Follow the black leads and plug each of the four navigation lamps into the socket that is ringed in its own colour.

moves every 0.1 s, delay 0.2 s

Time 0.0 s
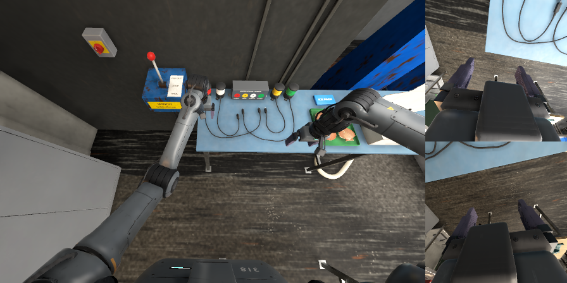C568 R602656309500600500600500498094e635559250 L490659348500600500600500498094e460624265

hold
B501499503
B502497512
B504494523
B506491534
B508489545
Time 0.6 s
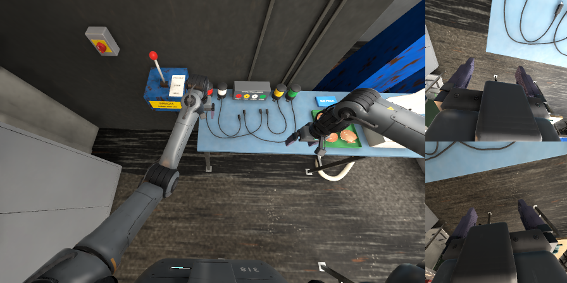C568 R602656309500600500600500498094e635559249 L490659348500600500600500498094e461624265

B509486554
B511484561
B512483567
B513482572
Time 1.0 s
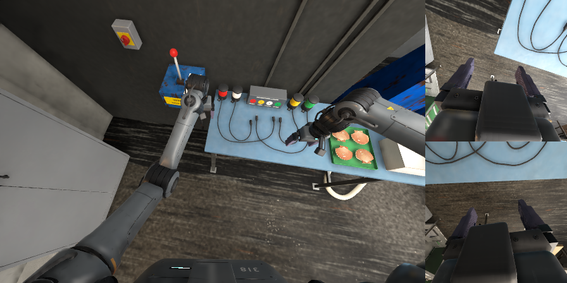C568 R602656309500600500600500498094e636559246 L490659348500600500600500498094e461624265

B514482575
B514481575
B514481574
B513482572
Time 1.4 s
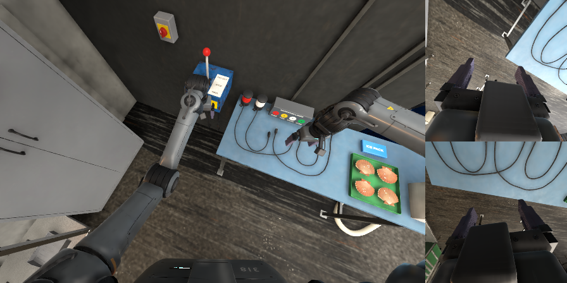C568 R602656309500600500600500498094e636559246 L490659348500600500600500498094e461624265

B512483568
B511485562
B510487554
B509488545
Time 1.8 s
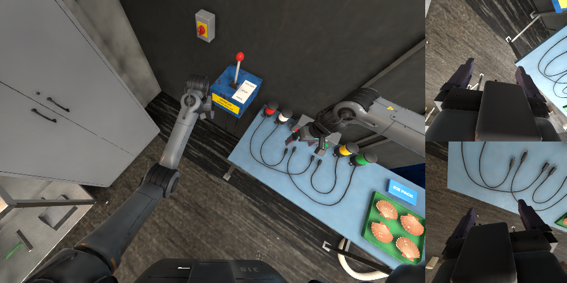C568 R602656309500600500600500498094e636559247 L490659348500600500600500498094e461624265

B506491536
B504494525
B502497513
hold
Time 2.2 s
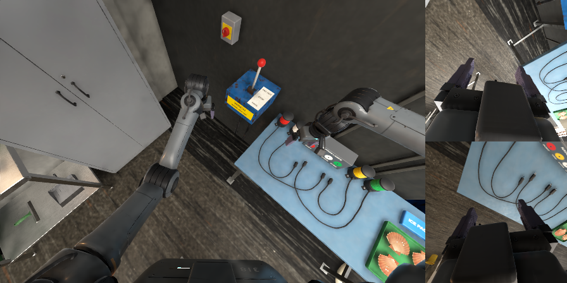C568 R602656309500600500600500498094e635559249 L490659348500600500600500498094e461624265

hold
hold
hold
hold
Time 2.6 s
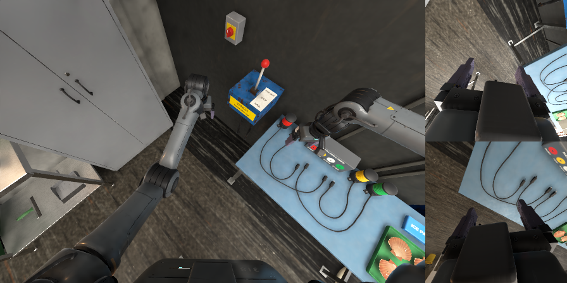C568 R602656309500600500600500498094e635559250 L490659348500600500600500498094e460624265

R500503500e500503500 L500503500e500503500
R500510500e500510500 L500510500e500510500
R500517499e500517500 L500517500e500517500
R500522499e500521500 L500523499e500521500
R500526500e499523501 L500526500e500522499
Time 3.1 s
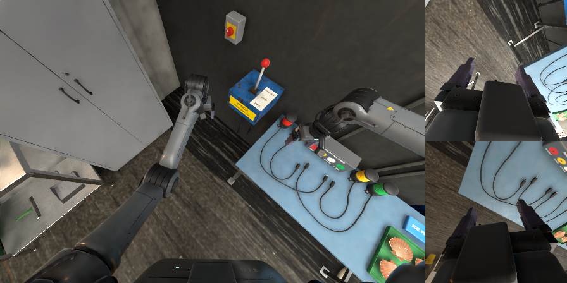C568 R602656309500600500600500498094e635559250 L490659348500600500600500498094e460624265

R500524500e499522501 L500524500e500521499
R500520500e500520500 L500520500e500520500
R500519501e500520500 L500519500e500520500
R500520501e500520500 L500519500e500520500
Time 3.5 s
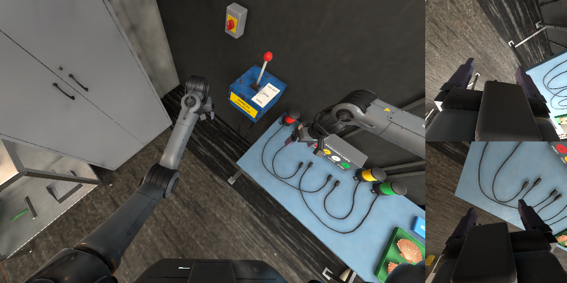C568 R602658309500600500600500498094e635561250 L490661348500600500600500498094e460625264

R500520500e500520500 L500520500e500520500
R500519500e500520500 L500519500e500520500
R500519500e500520500 L500519500e500520500
R500518500e500519500 L500518500e500520500
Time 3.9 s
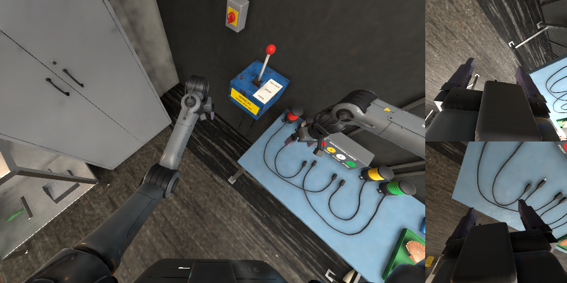C568 R602658309500600500600500498094e635560251 L490661348500600500600500498094e460624264

R500514500e501518499 L500514500e500519501
R500507500 L500507500e500511501
hold
hold
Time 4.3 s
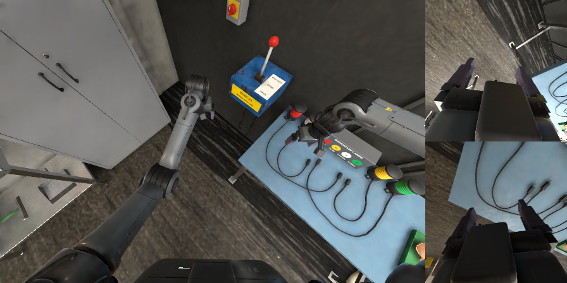C568 R602657309500600500600500498094e635559250 L490659348500600500600500498094e460624265

R500501500
hold
R500500500500500500497
R503502499500501500500
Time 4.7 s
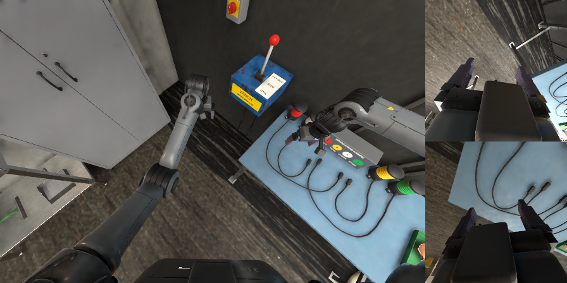C568 R602656309500600500600500498094e635559250 L490659348500600500600500498094e460624265

R507504498501503499489
R515509495503507499500
R523513493505510498481
R530516491506512497500
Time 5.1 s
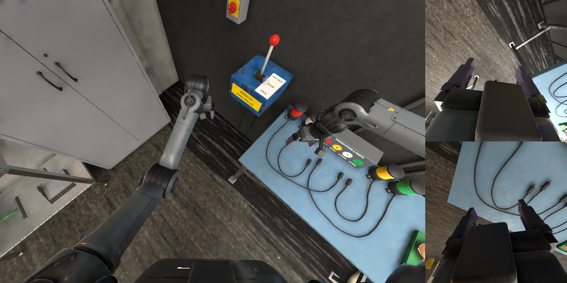C568 R604657309501600501600499496092e636560249 L490659348500600500600500498094e460624265

R534518491507514498490
R535520490507515498500
R536520490507516497490
R536519490507515497500
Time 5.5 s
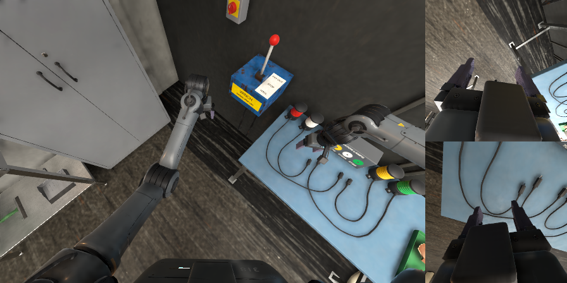C568 R616664305505599509597498478063e641564239 L490659348500600500600500498094e460624265

R536519489507515497490
R536519489507515497500
R536519490507515497492
R534518491507514497500
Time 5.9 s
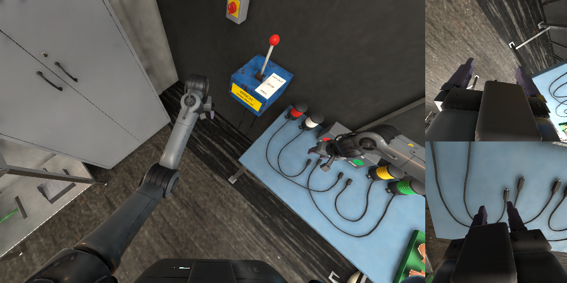C568 R632673301512598517589497455043e645568228 L490659348500600500600500498094e460624265

R530516491506513497497
R523511493505510498500
R514507496503506499500
R507504498502503499500
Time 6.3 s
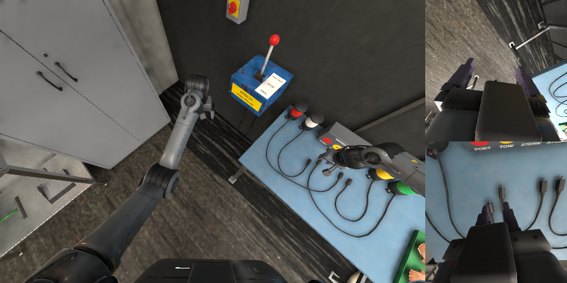C568 R647681296521595523577499436032e647570222 L490659348500600500600500498094e460624265

R502501500
hold
hold
R500505501
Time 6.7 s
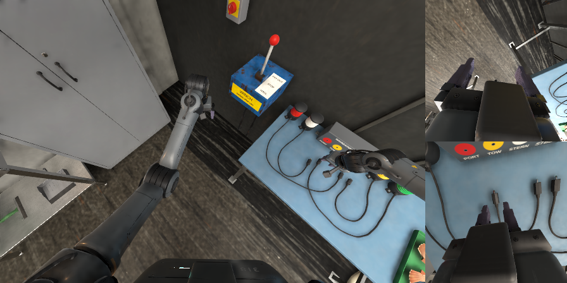C568 R652683295524594525573500432032e647570220 L490659348500600500600500498094e460624265

R501513502
R502523505
R503530506
R503529505
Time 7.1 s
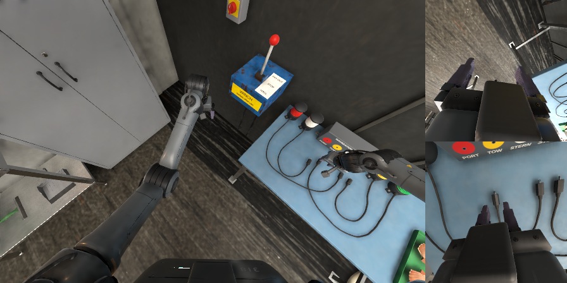C568 R652687296524594525573500432032e647571222 L490659348500600500600500498094e460624265

R503524503
R502516502
R501508501
hold
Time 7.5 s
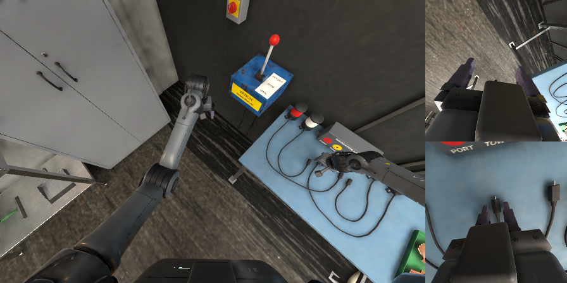C568 R653699298524594525573500432032e644576230 L490659348500600500600500498094e460624265

hold
R500500500500500500468
hold
hold
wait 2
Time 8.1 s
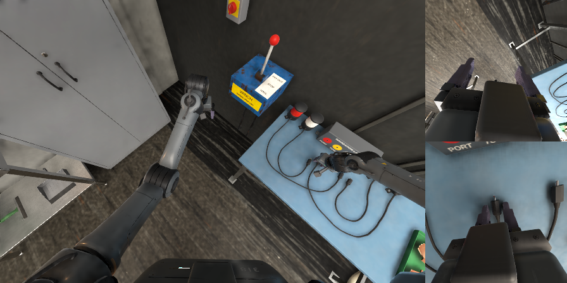C568 R653700298524594525573500432032e643577232 L490659348500600500600500498094e460624265

hold
R500499500
R500494500
R501487500
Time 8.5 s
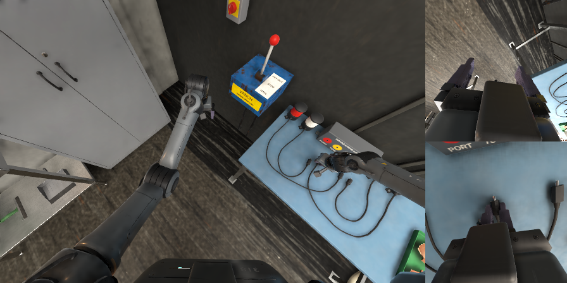C568 R653700298524594525573500432018e643577232 L490659348500600500600500498094e460624265

R504478498
R508471495
R517474489500501500500
R527482483
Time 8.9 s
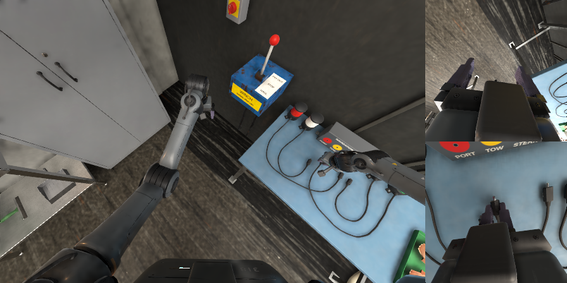C568 R654692297524594525573500432018e645575228 L490659348500600500600500498094e460624265

R535490478 L500500500
R540497475500501500500
R543500473
R542500473500501500500
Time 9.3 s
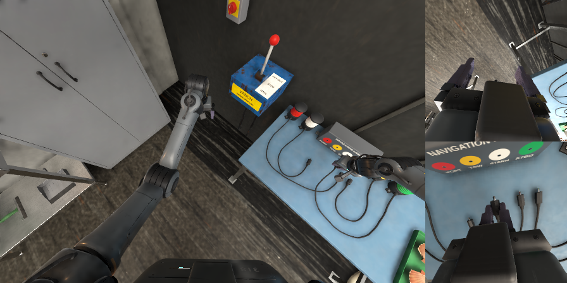C568 R667685289524594525572500431018e648571216 L490659348500600500600500498094e460624265

R541500474
R538500476500501500500
R530501483
R521502492
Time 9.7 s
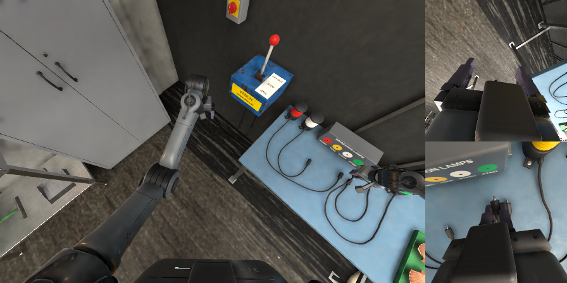C568 R686685277524594525571500430018e649570209 L490659348500600500600500498094e460624265

R510504506
R501506517
R494507524
R492507526500501500500
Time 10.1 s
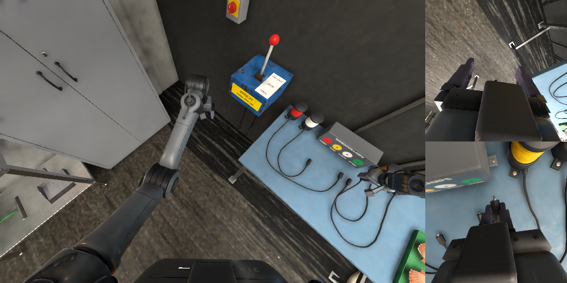C568 R694687276524594525571500430018e649571210 L490659348500600500600500498094e460624265

R493506521
R495504515
R498502507
hold
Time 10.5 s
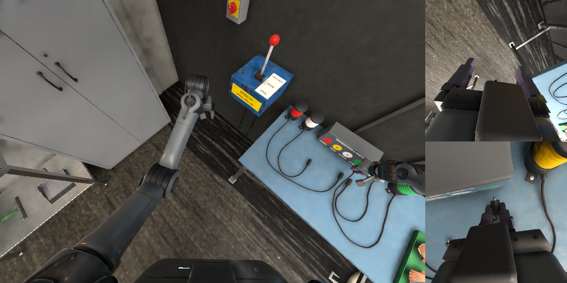C568 R691690286524594524570500429018e647574219 L490659348500600500600500498094e460624265

hold
R501499502
R503498504
R504499504
R504500504
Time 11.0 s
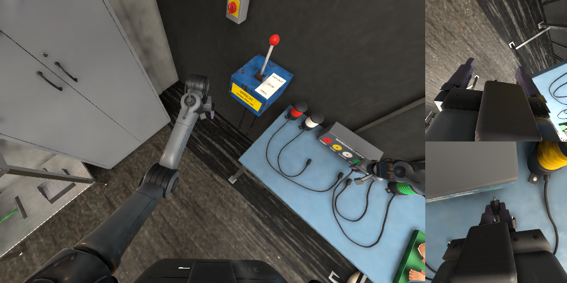C568 R691690287524594524570500429018e647574221 L490659348500600500600500498094e460624265

R504500504
R504499504
R504498504
R504498504e499498508
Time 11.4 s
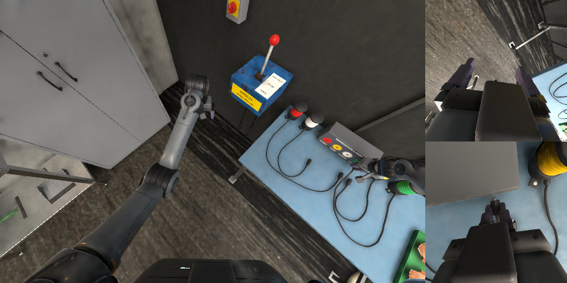C568 R692690289524594524570500429018e646575223 L490659348500600500600500498094e460624265

R505498505e499499509
R507497507
R508497508
R509496509
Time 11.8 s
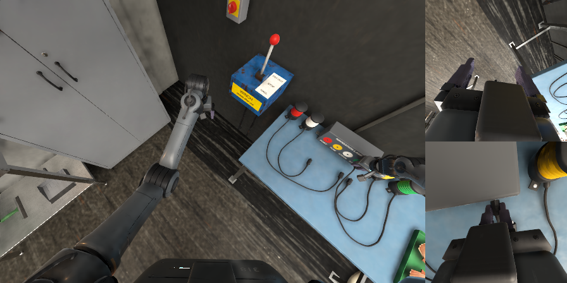C568 R693689291523594523570500429018e646575226 L490659348500600500600500498094e461624265

R510496510
R512495511
R510495510
R509495509
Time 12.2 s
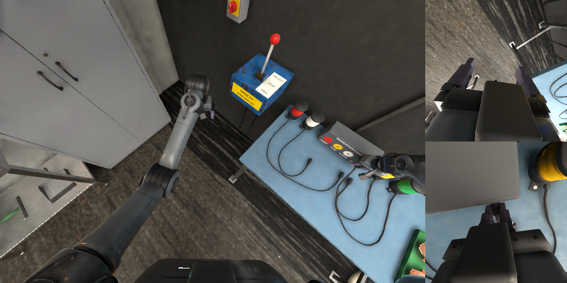C569 R695689292522595523571500429018e645575228 L489659348500600500600500498094e461623265

R506496506
R503498503
R500499501
R498500499
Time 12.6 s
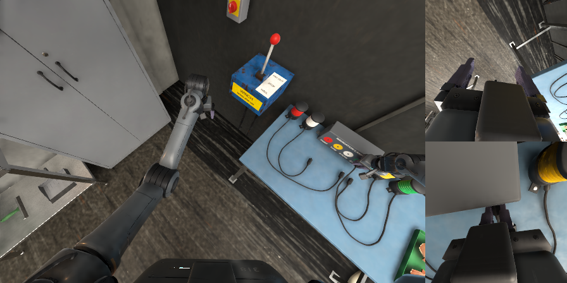C569 R695689292523595523571500429018e645576228 L489659348500600500600500498094e461624265

R498500498
hold
hold
R498500498500500500514
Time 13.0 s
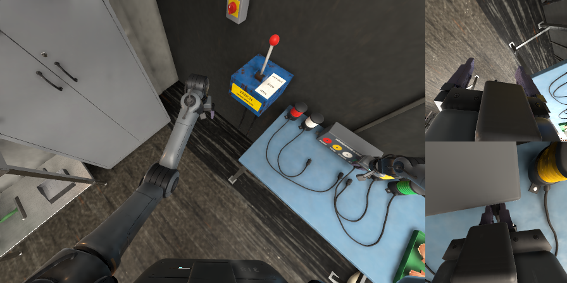C568 R694690291525594524570500429018e645575226 L490659348500600500600500498094e460624265

hold
hold
hold
hold
R499499499
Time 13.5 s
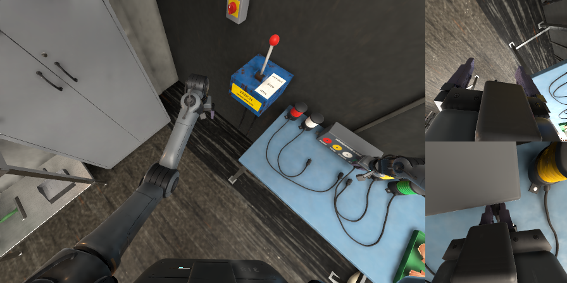C568 R694690291525594525570500429021e645575226 L490659348500600500600500498094e460624265

R499496500
R498492498
R495485496
R491478495
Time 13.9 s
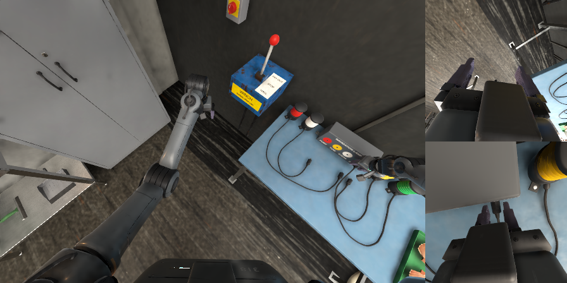C568 R694689291525594524570500429032e646575225 L490659348500600500600500498094e460624265

R482479498
R470487501
R459495504
R453499505
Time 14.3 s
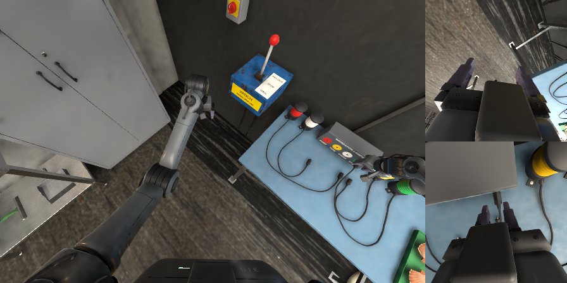C568 R689681289525594525570500429032e648571217 L490659348500600500600500498094e460624265

R451500506499499501500
R450501505
R450504505500498500500
R450508506500496500500
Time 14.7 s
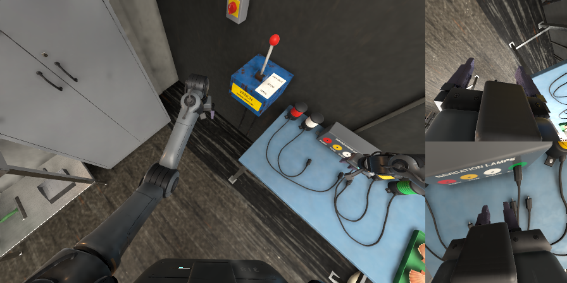C568 R669679291524594524571500429032e648570214 L490659348500600500600500498094e460624265

R453511506500495500500
R459513505500494500500e498501517
R468511503500494501500
R480507503500496501500
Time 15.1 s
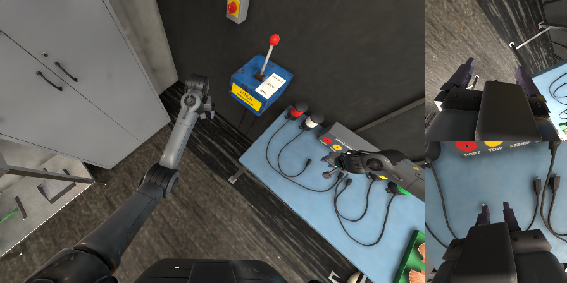C568 R647682294523594525574500433032e647571219 L490659348500600500600500498094e460624265

R489505501500498500500
R496502500
hold
hold
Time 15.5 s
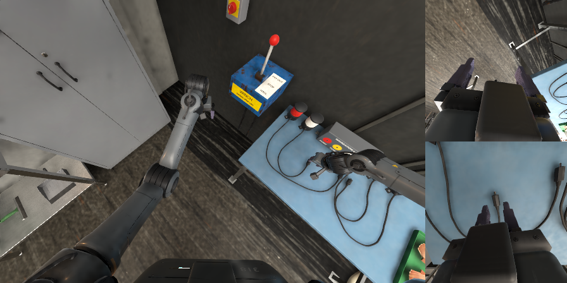C568 R637686295521594527578500438032e646572224 L490659348500600500600500498094e460624265

hold
R501504501
R502510502
R502518503
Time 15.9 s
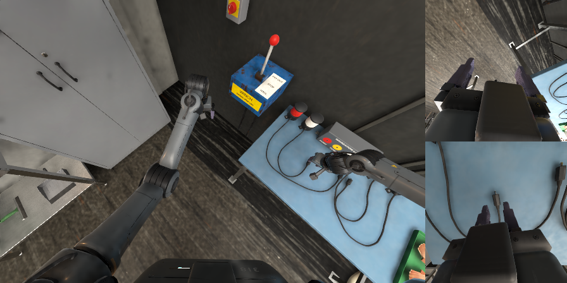C568 R637686295521594527578500438032e646572224 L490659348500600500600500498094e460624265

R503524504
R503524503
R502519503
R501512502
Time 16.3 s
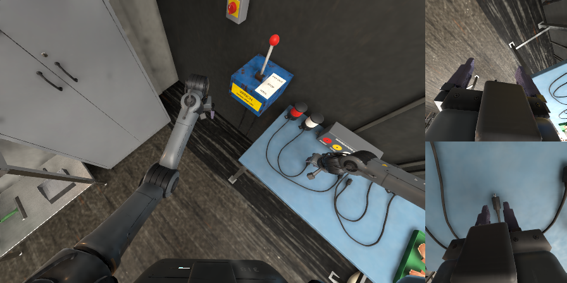C568 R638694296521594527578500438032e645575228 L490659348500600500600500498094e460624265

R500506501
R501502500
hold
hold
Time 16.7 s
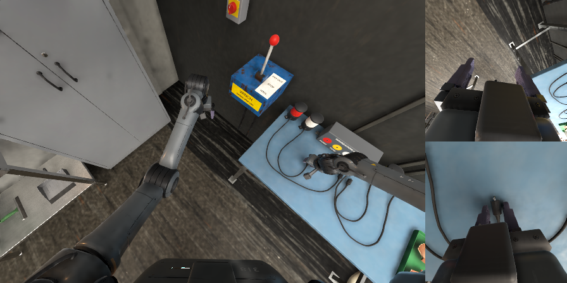C568 R638700297521594527578500438032e643578232 L490659348500600500600500498094e460624265

R500500500500500500468
hold
hold
hold
hold
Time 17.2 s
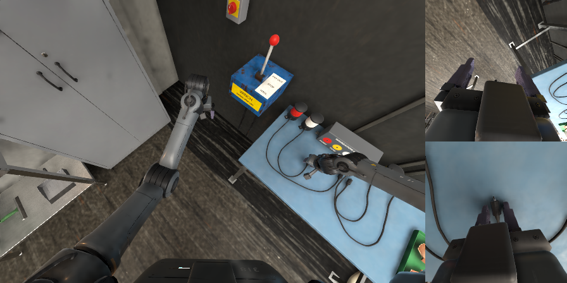C568 R639700297521594527578500438031e643578232 L490659348500600500600500498094e460624265

hold
R500499500
R500494500
R501487500
R504477500
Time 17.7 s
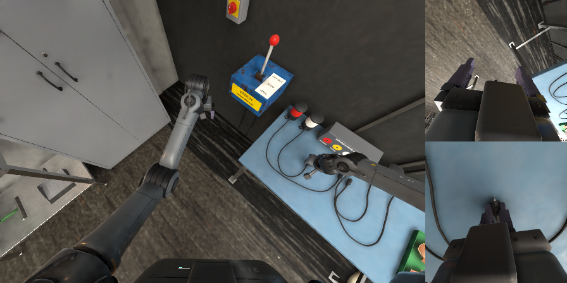C568 R639700297521594527578500438018e643578232 L490659348500600500600500498094e460624265

R509471499
R520474499500502500500
R531482498500503500500
R541490498500504500500
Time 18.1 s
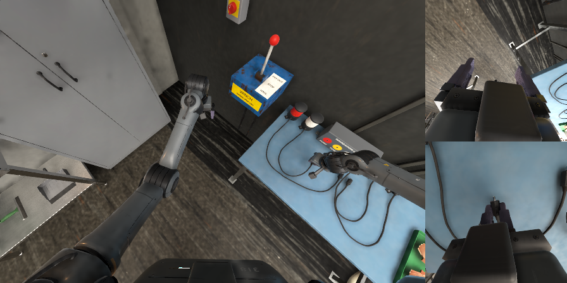C568 R641691297521594527578500438018e646574226 L490659348500600500600500498094e460624265

R548497497500504500500
R550500497500504500500
R549501497500505500500e500499503
R542504501500504500500
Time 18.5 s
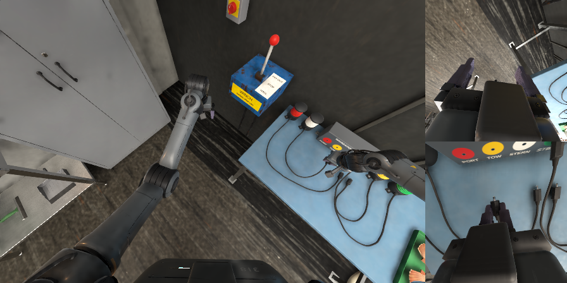C568 R658686296522594526575500434018e647572220 L490659348500600500600500498094e460624265

R533507505500502499500
R521509505500501499500
R511509505
R504505503
